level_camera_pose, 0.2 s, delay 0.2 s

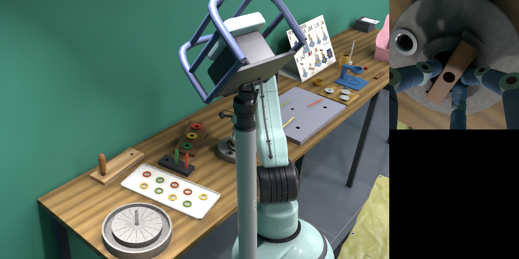R 230 1085 1586, -8 99 -9, 58 12 80, 19, tips 0 -24 146, 9 12 142, -8 12 142. Base. Camera 1140, 2 54 84, 100 -4 0
R558771646492599491558512580019t500500500i500500500m500500500 B500500500

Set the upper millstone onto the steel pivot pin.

R558768646492599491558512580121t500448501i554525505m445525505
